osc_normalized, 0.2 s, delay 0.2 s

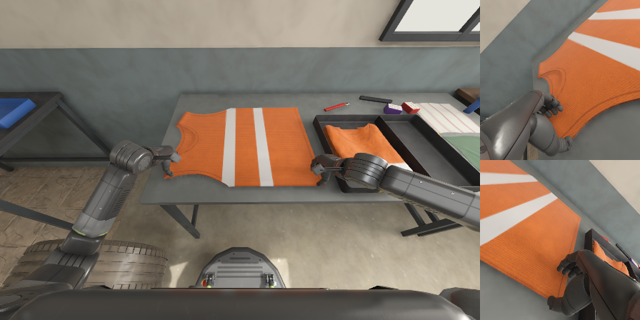R 413 -293 35, 0 0 -100, 100 -1 0, 51, tips 15 14 124, 21 80 126, 4 80 125, -12 81 122, -28 83 109. L 453 266 36, 0 0 -100, -100 0 0, 52, tips 15 -14 124, 21 -80 126, 4 -80 125, -12 -81 122, -28 -83 109. Base. Head 0 50. Camera 93 -1 560, 60 0 -80, 0 -100 0

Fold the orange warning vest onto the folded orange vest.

[0.000, 0.000, -0.032, 0.000, 0.001, 0.007, -0.07, 0.000, 0.000, 0.000, 0.000, 0.000, 0.000, 0.000, 0.000, 0.000, 0.000, 0.000, 0.000, 0.000, 0.000, 0.000, 0.000, 0.001, -0.029, 0.000, 0.000, 0.000, -0.08, 0.000, 0.000, 0.000, 0.000, 0.000, 0.000, 0.000, 0.000, 0.000, 0.000, 0.000, 0.000, 0.000, 0.000, 0.000, 0.000, 0.000, 0.000, 0.000, 0.000]
